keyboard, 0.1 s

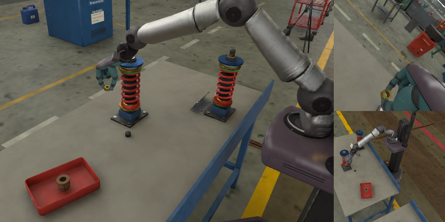R -188 540 970, 0 100 0, -94 0 34, 8, tips 15 30 124, 15 63 125, 7 45 63, -10 43 56, -22 42 51. Base. Camera 1502, 4 55 84, 100 -7 0

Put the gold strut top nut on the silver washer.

> d4 r18 w7 e1 x8
